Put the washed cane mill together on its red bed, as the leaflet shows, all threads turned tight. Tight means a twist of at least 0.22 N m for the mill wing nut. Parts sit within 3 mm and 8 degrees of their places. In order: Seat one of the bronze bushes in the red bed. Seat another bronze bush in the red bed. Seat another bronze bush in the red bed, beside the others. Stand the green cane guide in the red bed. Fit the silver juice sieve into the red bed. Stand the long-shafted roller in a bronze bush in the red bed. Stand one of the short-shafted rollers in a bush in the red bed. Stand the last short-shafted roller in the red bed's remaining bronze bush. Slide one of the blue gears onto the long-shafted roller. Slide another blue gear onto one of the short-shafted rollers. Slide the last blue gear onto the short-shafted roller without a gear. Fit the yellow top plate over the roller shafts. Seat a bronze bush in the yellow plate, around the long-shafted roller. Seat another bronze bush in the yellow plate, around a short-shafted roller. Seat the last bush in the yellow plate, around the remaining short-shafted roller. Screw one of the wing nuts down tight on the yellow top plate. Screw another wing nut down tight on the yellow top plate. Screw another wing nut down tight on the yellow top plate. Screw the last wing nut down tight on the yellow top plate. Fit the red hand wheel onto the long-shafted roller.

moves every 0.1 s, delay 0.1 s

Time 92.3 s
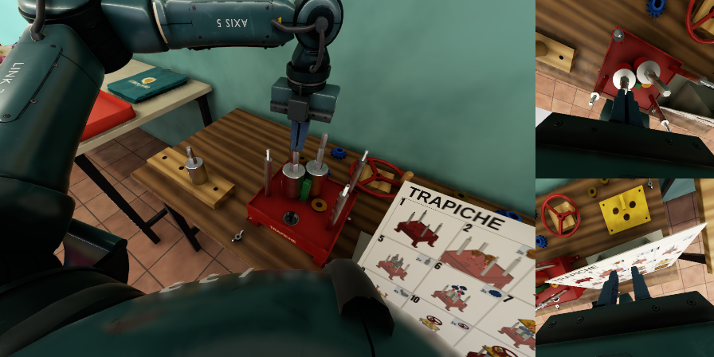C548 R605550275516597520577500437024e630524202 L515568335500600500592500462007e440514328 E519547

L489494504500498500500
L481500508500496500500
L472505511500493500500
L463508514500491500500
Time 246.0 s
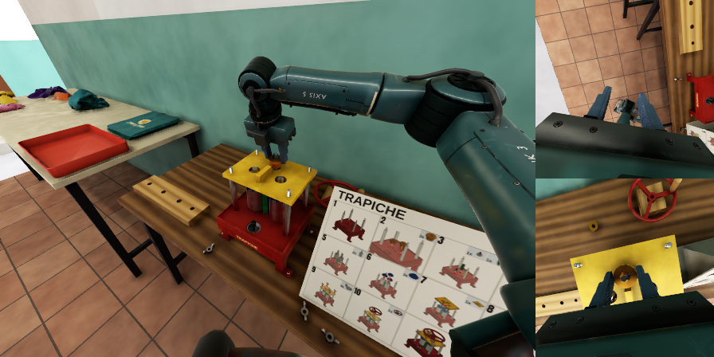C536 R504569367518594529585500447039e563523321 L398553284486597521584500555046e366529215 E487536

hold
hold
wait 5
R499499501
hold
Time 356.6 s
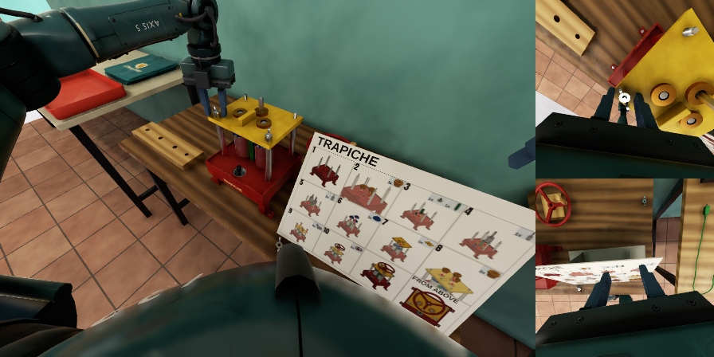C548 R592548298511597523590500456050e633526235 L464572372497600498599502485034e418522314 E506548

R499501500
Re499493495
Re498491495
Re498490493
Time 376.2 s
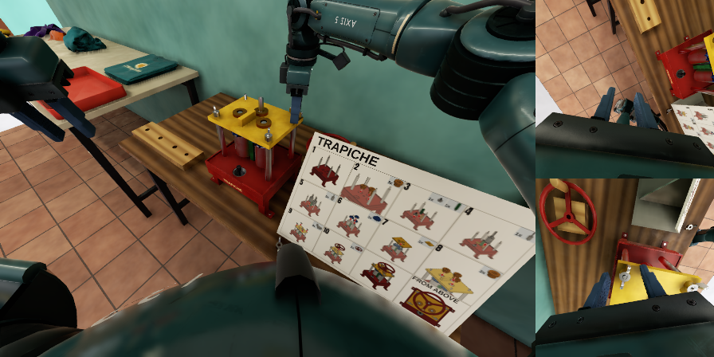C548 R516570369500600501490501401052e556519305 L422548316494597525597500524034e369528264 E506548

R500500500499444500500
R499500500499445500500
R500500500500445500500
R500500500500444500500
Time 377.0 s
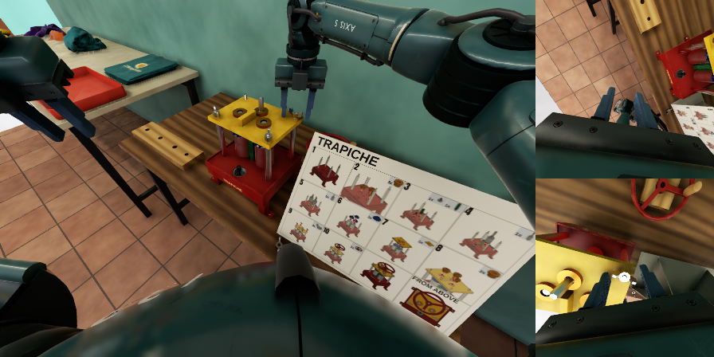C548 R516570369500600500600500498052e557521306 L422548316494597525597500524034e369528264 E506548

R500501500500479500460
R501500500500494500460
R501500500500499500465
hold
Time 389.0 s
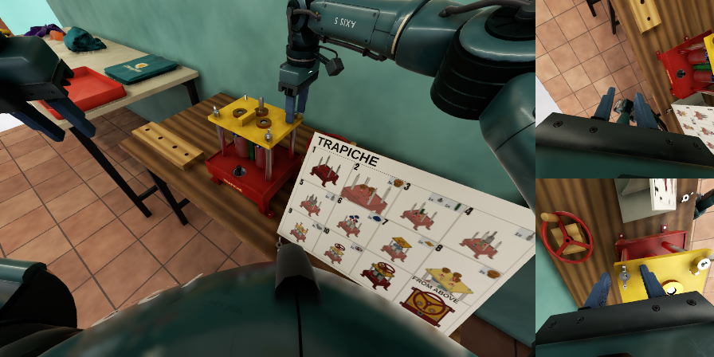C548 R516571369500600501454500411052e556519305 L422548316494597525597500524034e369528264 E506548

R500500500500444500500
R500500500500445500500
R500500500499444500500
R500500500499444500500
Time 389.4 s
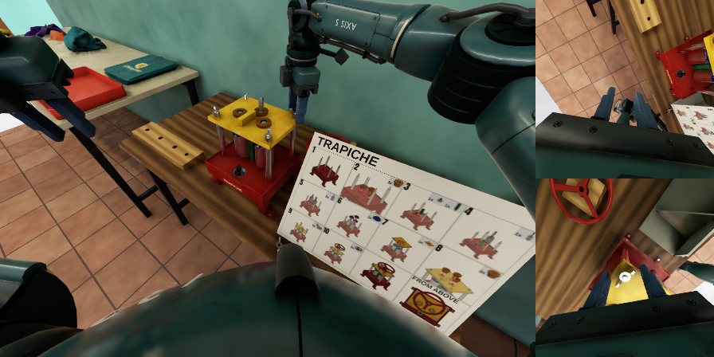C548 R516571369499600501533501406052e557520306 L422548316494597525597500524034e369528264 E506548

R499501500500444500500
R500500500500444500500
R500500500500445499500
R500500500500445499500
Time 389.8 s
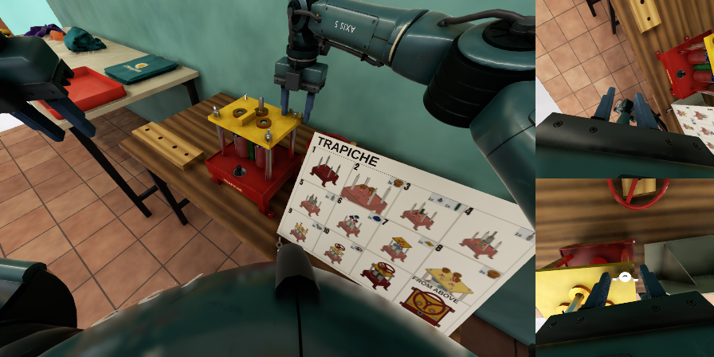C548 R516571369499600500592501461052e557522306 L422548316494597525597500524034e369528264 E506548

R499500499499448500460
R500500500499468500460
R500500500500488500460
R500500500500498500465
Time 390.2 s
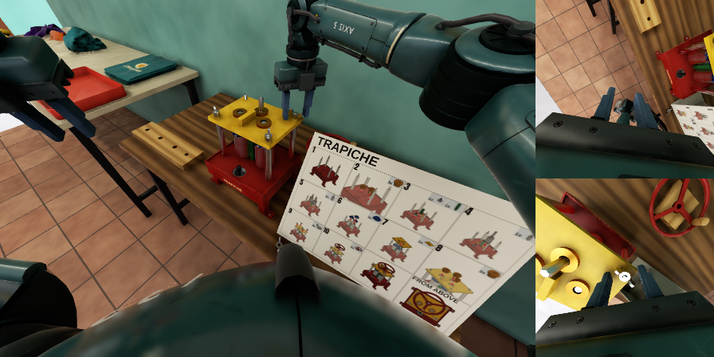C548 R516571369500600500596500528042e556523306 L422548316494597525597500524034e369528264 E506548

hold
hold
hold
hold
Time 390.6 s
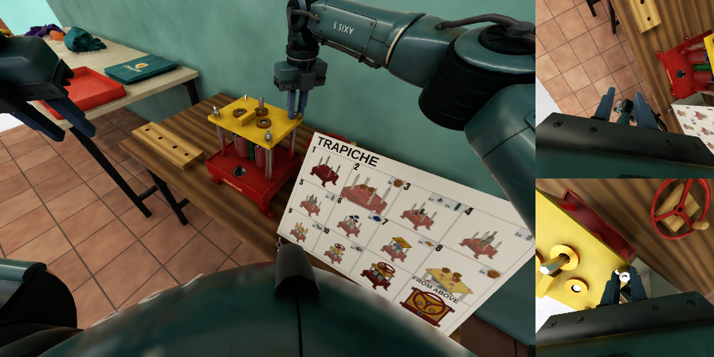C548 R516571369500600500595500530016e556523306 L422548316494597525597500524034e369528264 E506548

R500500500500504500500
R500500500501524500500e501494499
R500500500501545500500
R500500500500555500500
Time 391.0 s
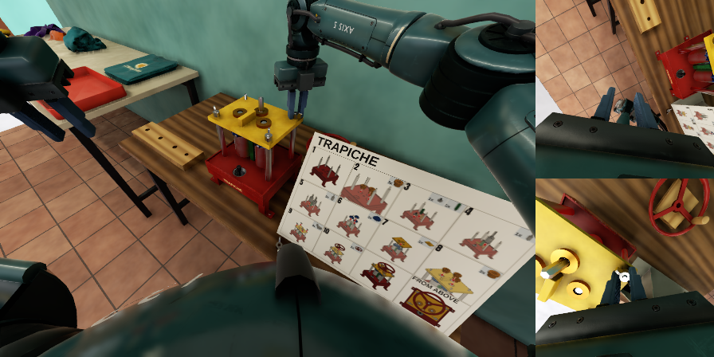C548 R516571369500600500599500516016e556522306 L422548316494597525597500524034e369528264 E506548

R500500500500557500500
R500500500500558500500
R500500500501558500500
R500500500501557500500
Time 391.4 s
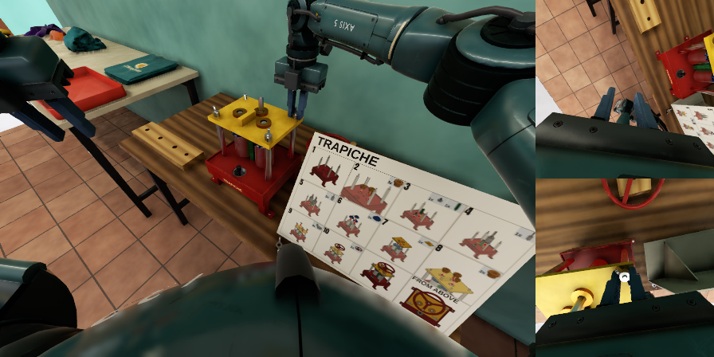C548 R516571369500600500578500437016e556521306 L422548316494597525597500524034e369528264 E506548

R500500500501558500500
R499500500501557500500
R499500500501557501500
R499500501501558501500
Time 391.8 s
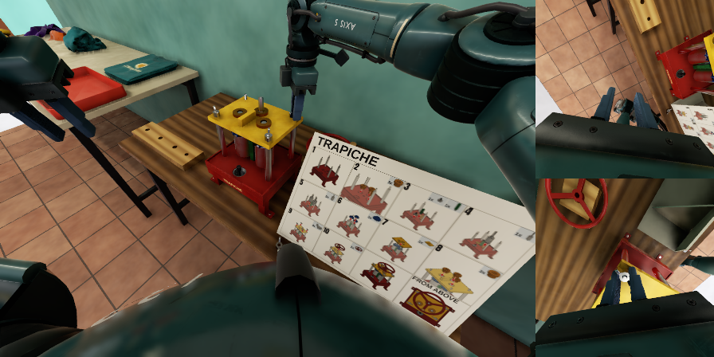C548 R516571369500600500504500400016e556520305 L422548316494597525597500524034e369528264 E506548

R500500501500558500500
R500500501500557500500
R500500501501557500500e499493498
R500500501501558500500
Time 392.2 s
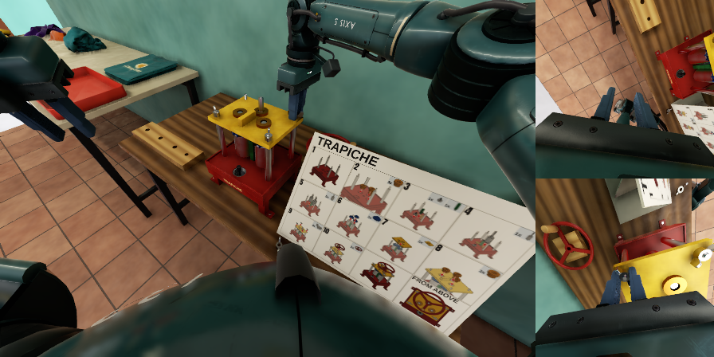C548 R516571369500600500427500432016e556519305 L422548316494597525597500524034e369528265 E506548

R500500501501558500500
R500500501501558500500
R500500501501558500500
R500500501501557500500
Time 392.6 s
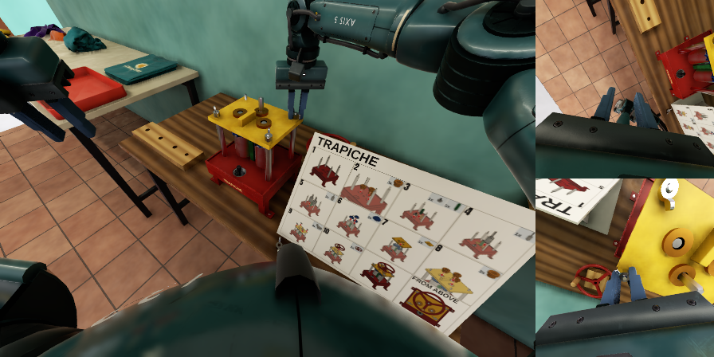C548 R516571369500600500401500511016e555517305 L422548316494597525597500524034e369528264 E506548

R500500501501558500500
R500500501501558500500
R500500501501554500500
R500500501500534500500
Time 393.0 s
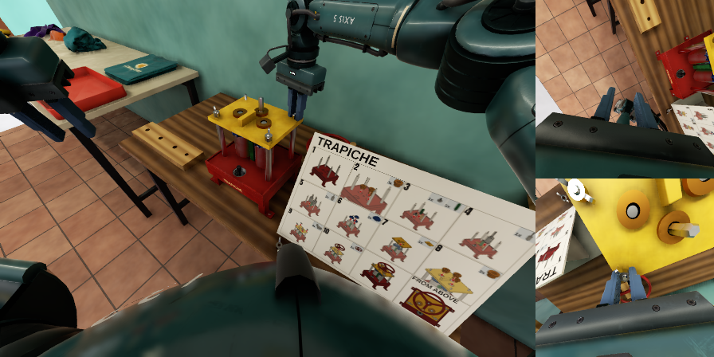C548 R516571369500600501442500582017e555516304 L422548316494597525597500524034e369528264 E506548

R500500501500514500500
hold
hold
R500500501500509500500
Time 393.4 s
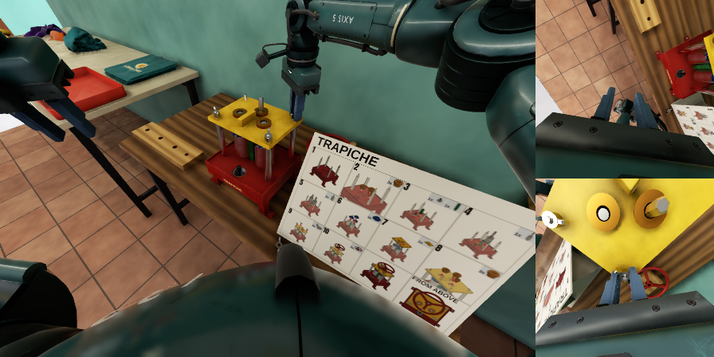C548 R516571369501600500468500595017e554515304 L422548316494597525597500524034e369528264 E506548

R500500501500515500500
R500500501500512500500
hold
hold
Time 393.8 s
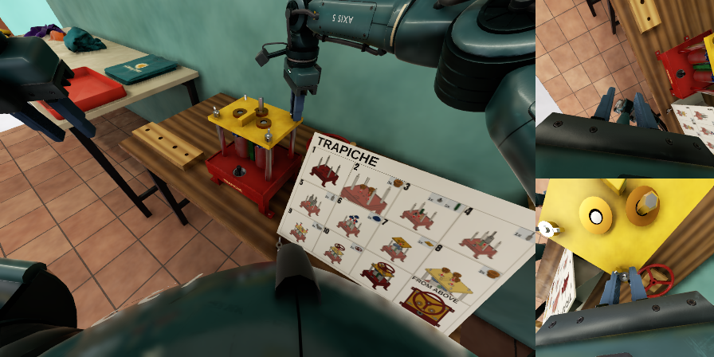C548 R516571369501600500480500598017e554515304 L422548316494597525597500524034e369528264 E506548

R500500501500503500517
hold
hold
hold
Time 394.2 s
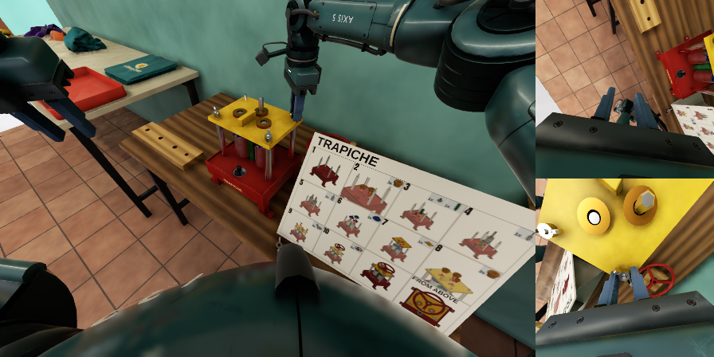C548 R516571369501600500482500598026e554515304 L422548316494597525597500524034e369528264 E506548

hold
hold
R500491500
R500482499500499500500
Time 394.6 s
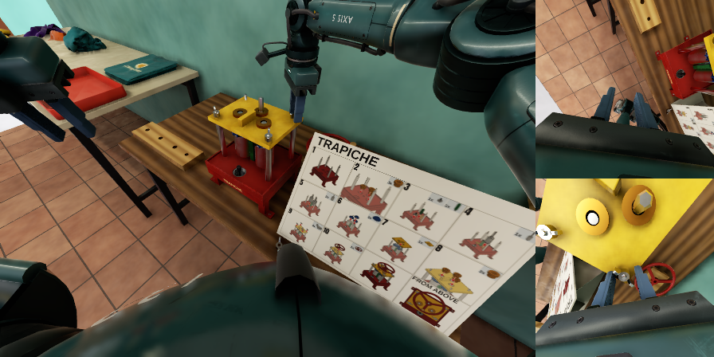C548 R516571369501600500483500598034e554515304 L422548316494597525597500524034e369528264 E506548

R499476494500497500500
R498476488500494500506
R497485480500488500500e516477491
R495498471500482500500
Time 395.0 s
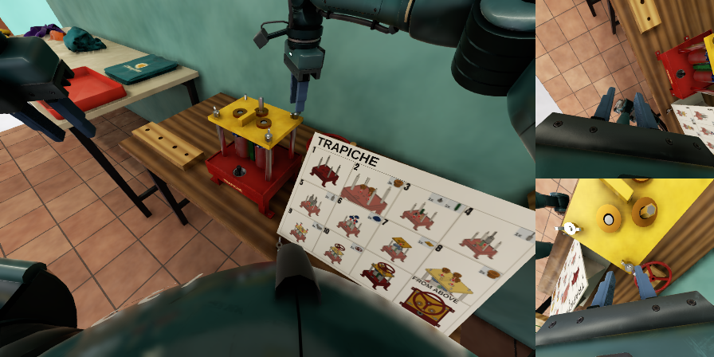C548 R515561366501600501476500597039e555510302 L422548316494597525597500524034e369528264 E506548

R494507462499478500500
R493512456499475501500
R492514453499473501500
R491515451499472500500
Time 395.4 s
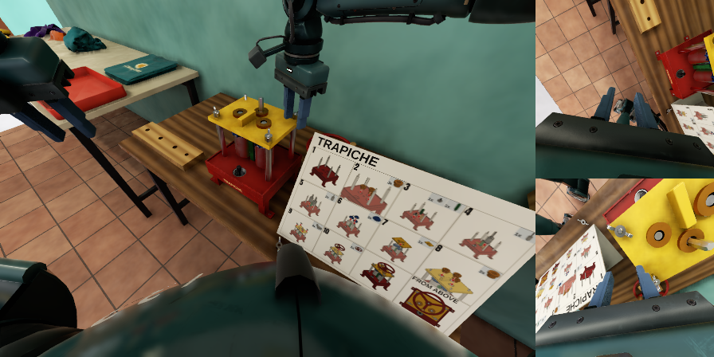C548 R513565349500600501445500583040e566502298 L422548316494597525597500524034e369528264 E506548

R491515451499471500500
R492515451499471500500
R492517452499472500500
R492520454499474500500
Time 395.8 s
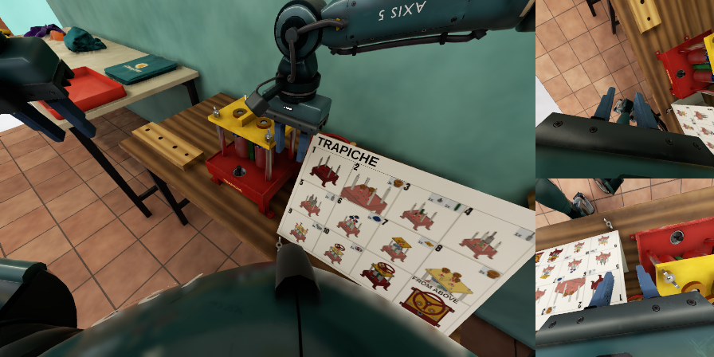C548 R509571328500600501415500552040e575500295 L422548316494597525597500524034e369528264 E506548

R493527459499476500500
R494534464499479500500
R495542472499484500500
R496547480500489500500e490517511
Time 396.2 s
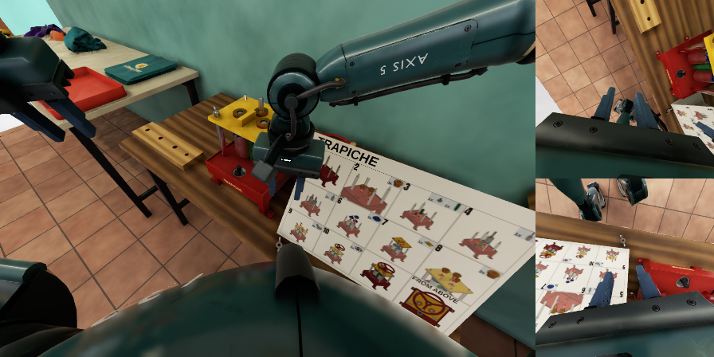C548 R507584311501600500402500521040e576502296 L422548316494597525597500524034e369528264 E506548

R499549489500494500500e488518511
R500550495e488522512
R500548499500499500500e489525512
R500544500e489525511
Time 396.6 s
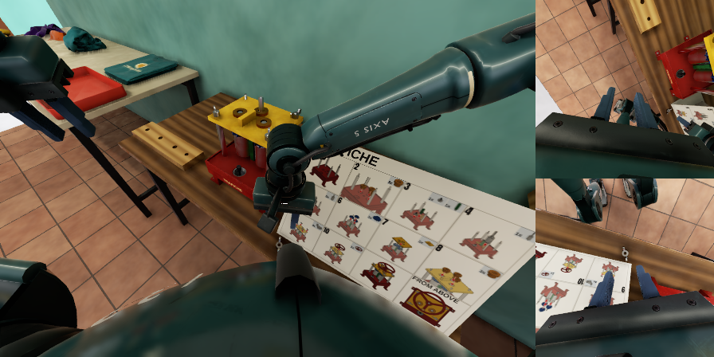C548 R506605306500600500401500513040e571510301 L422548316494597525597500524034e369528264 E506548

R500535501e491519508
R501526500
R501516500
R500508500
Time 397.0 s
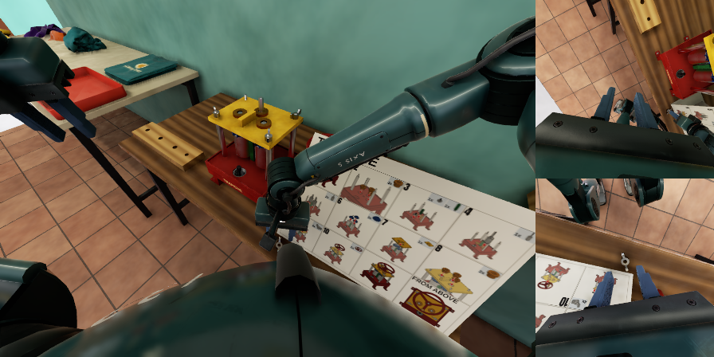C548 R506620307500600500401500512040e567520305 L422548316494597525597500524034e369528264 E506548

R500503500
R500502500
hold
hold
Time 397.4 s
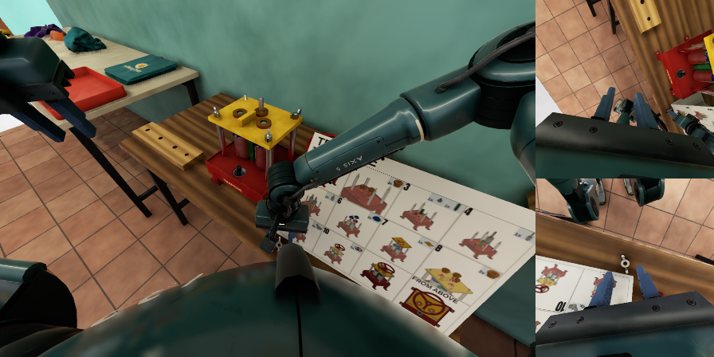C548 R506621307500600500401500512040e567521305 L422548316494597525597500524034e369528264 E506548

hold
R500506500
R499514499
R499520498
R499521499
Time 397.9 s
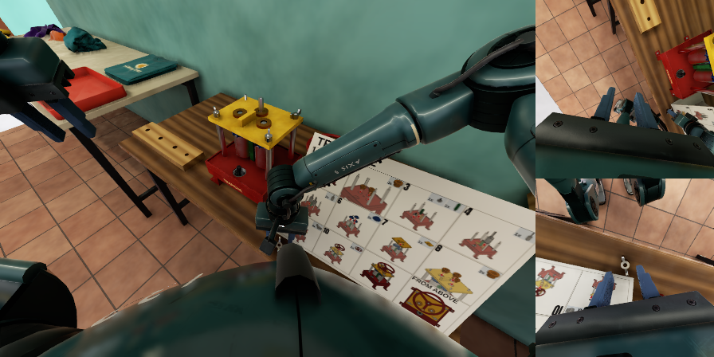C548 R506624306500600500401500513040e566523306 L422548316494597525597500524034e369528264 E506548

R500518499
R500514500
R500510500
R500507500
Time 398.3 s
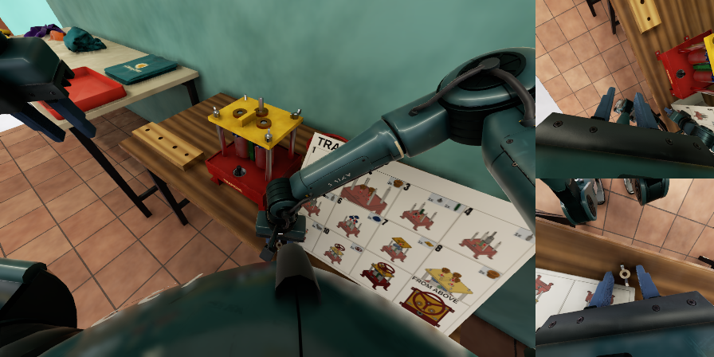C548 R505632306500600500401500513040e564529307 L422548316494597525597500524034e369528264 E506548

hold
hold
R500501500500500500460
hold
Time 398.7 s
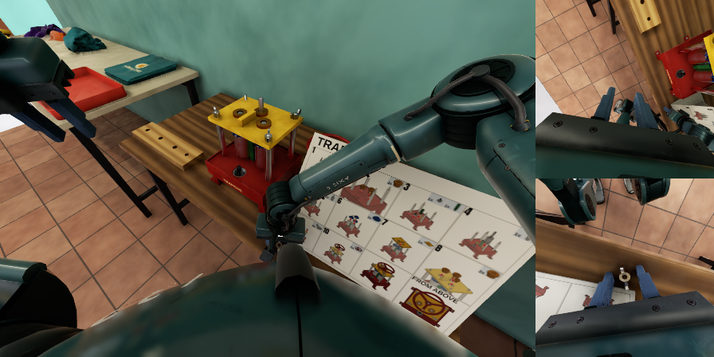C548 R505633306500600500401500513040e563530307 L422548316494597525597500524034e369528264 E506548

hold
hold
hold
hold
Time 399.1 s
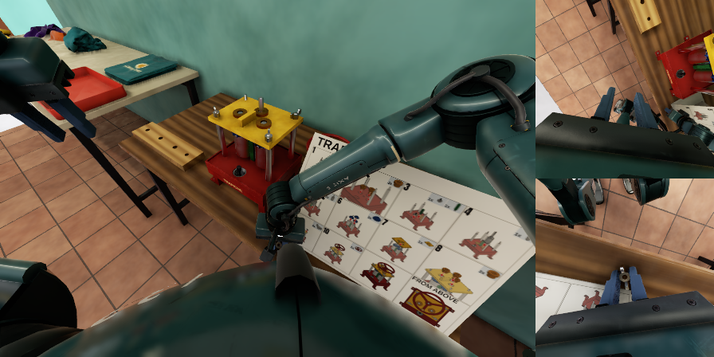C548 R505633306500600500401500513017e563530307 L422548316494597525597500524034e369528264 E506548

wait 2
R501494500
R503488500500499500500
R508484499501496500500
R515482498501494499500
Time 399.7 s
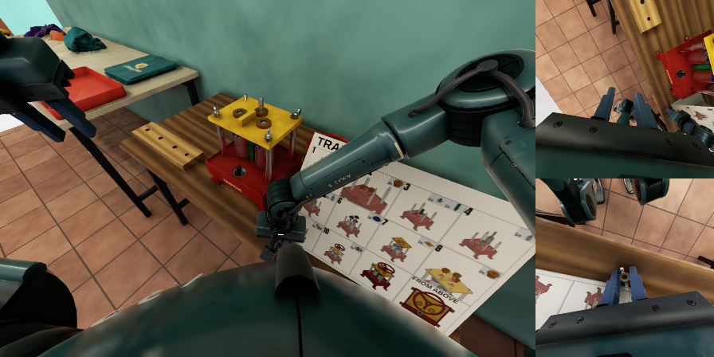C548 R506631306500600500401500512017e564528307 L422549316494597525597500524034e369528264 E506548

R523476498501491499500e520476492
R530471497502488499500e527469487
R535468497502486498500
R537466496502485497500
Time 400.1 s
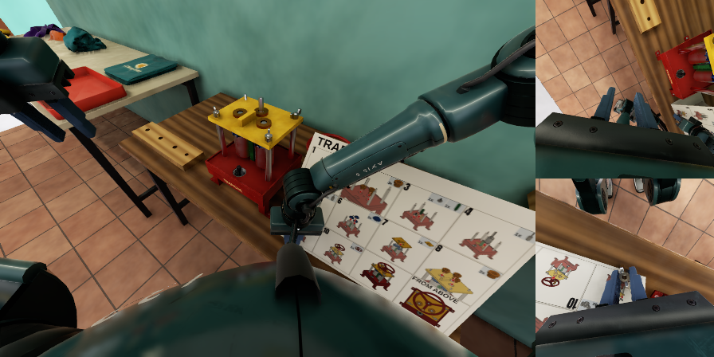C548 R515621305501600503400501499017e573518303 L422548316494597525597500524034e369528264 E506548

R537465496502485498500
R537465496502486498500e547484471
R537465496501486497500e547489468
R538465496501485497500e544489463
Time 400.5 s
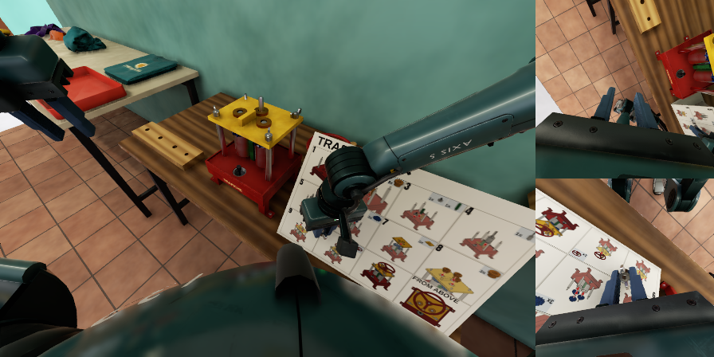C548 R531605304503600508403504477017e591507292 L422548316494597525597500524034e369528265 E506548

R537465496502485497500e545497460
R537465496502485497500e543502457
R538465497502485496500
R537465497502485496500
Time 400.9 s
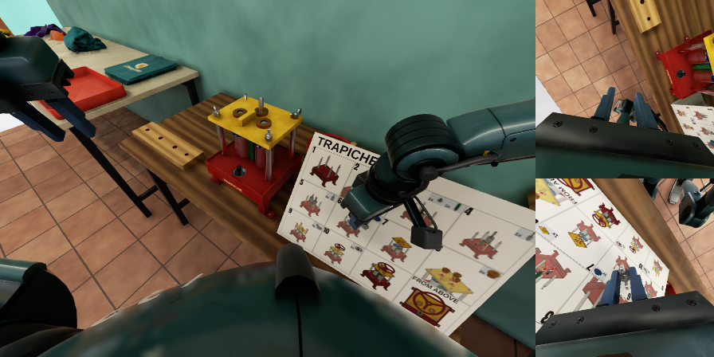C548 R548590302505599512411509456017e611505275 L422548316494597525597500524034e369528264 E506548

R537465497501485496500e532516455
R538465497501485496500e528521457
R539465497501486496500
R538465497501486495500
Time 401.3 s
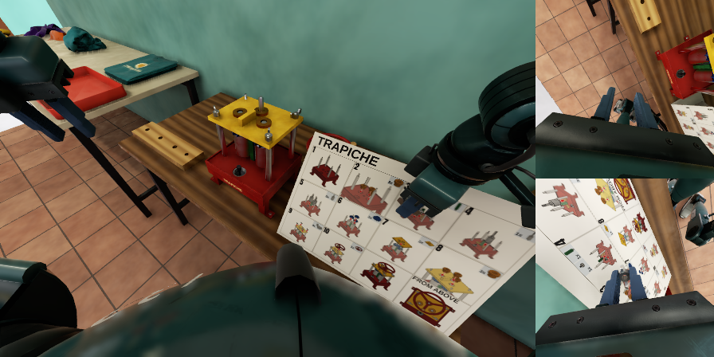C548 R564575301507598516424516437017e625511254 L422548316494597525597500524034e369528264 E506548

R537465497501486495500
R537465498501486495500
R534468498501487496500
R530473498501489496500
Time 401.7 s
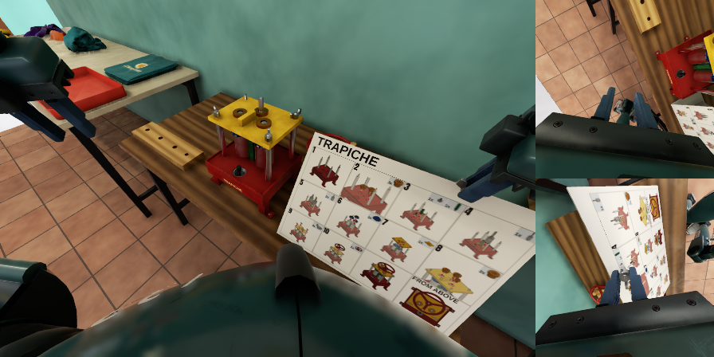C548 R580560299510597520440522423017e631519240 L422548316494597525597500524034e369528264 E506548

R523479499501492497500
R516485500500494498500
R510490500500496498500
R507494500
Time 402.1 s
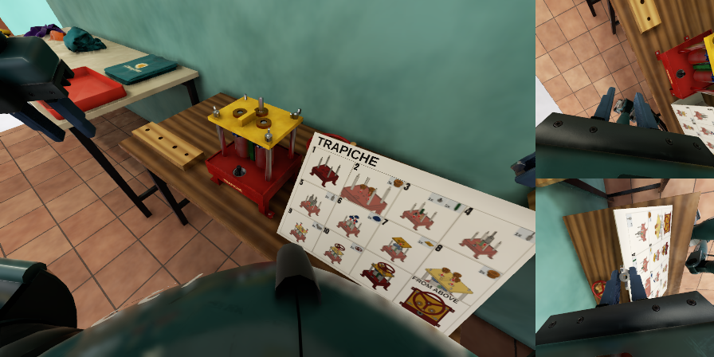C548 R590550299510597523452525416017e633523234 L422548316494597525597500524034e369528264 E506548

R504497500500499499500
R501499500
hold
hold
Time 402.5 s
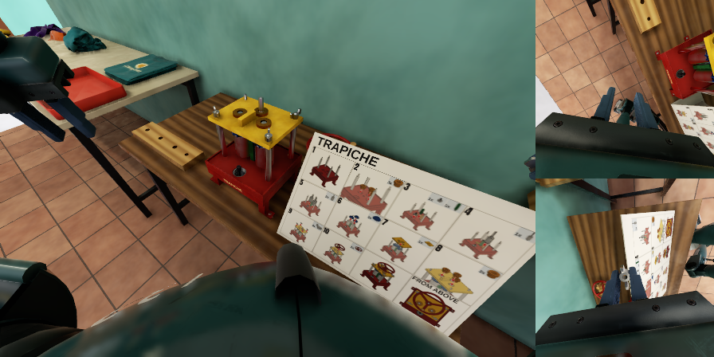C548 R592549299512597523454526415017e633524234 L422548316494597525597500524034e369528264 E506548

hold
B501502500
B503506500
B506510500
B508514500
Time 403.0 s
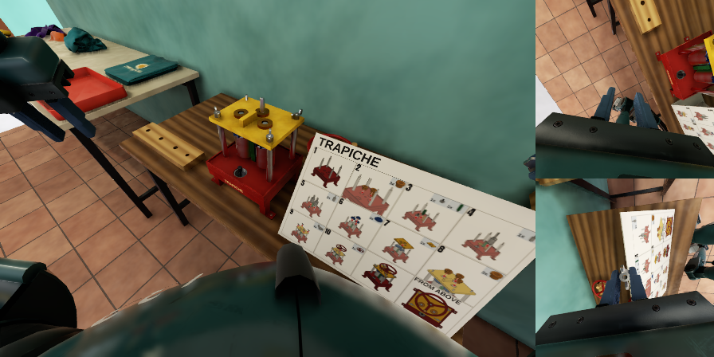C548 R592549299511597523454526415017e633524234 L422548316494597525597500524034e369528264 E506548

B510517500
B512521499
B514524499
B516527500
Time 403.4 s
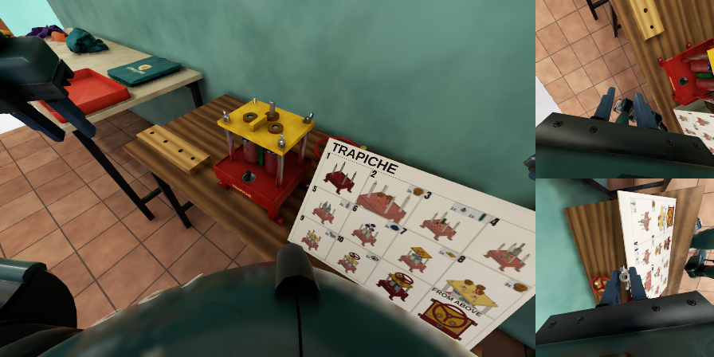C548 R592549299511597523454526415017e634524233 L422548316494597525597500524034e370528264 E506548

B517530500
B519532500
B520534499
B521536499
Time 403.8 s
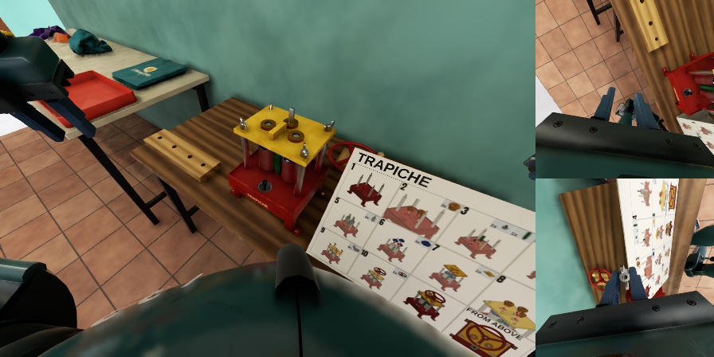C548 R592549299511597523454526415017e634524233 L422548316494597525597500524034e371528263 E506548

B521538500
B522538500
B522538500
B522538499
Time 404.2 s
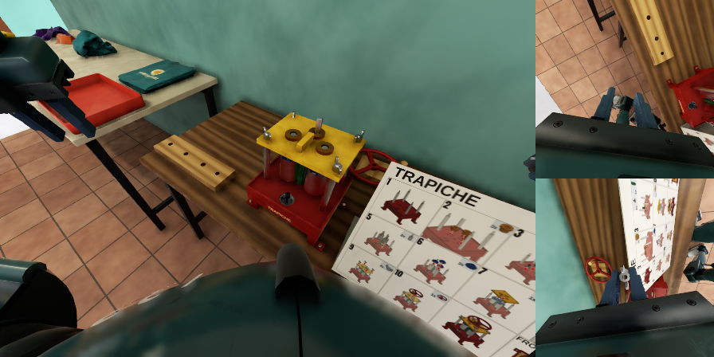C548 R592549299512597523454526415017e635524233 L422548316494597525597500524034e371528263 E506548

B522538499
B522537500
B521537500
B520535500
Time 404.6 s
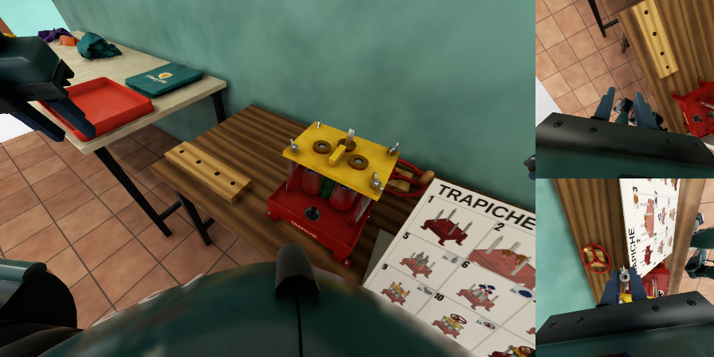C548 R592549299511597523454526415017e635524232 L422548316494597525597500524034e371528263 E506548

B519532499
B518530499
B516528500
B514525500
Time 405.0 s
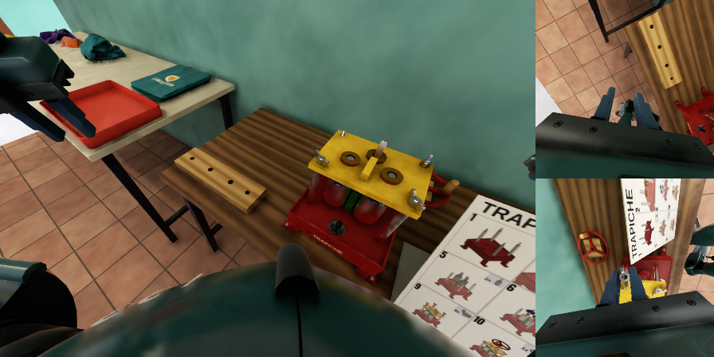C548 R592549299511597523454526415017e634524233 L422548316494597525597500524034e370528263 E506548

B512521500
B510518500
B508514500
B506510500
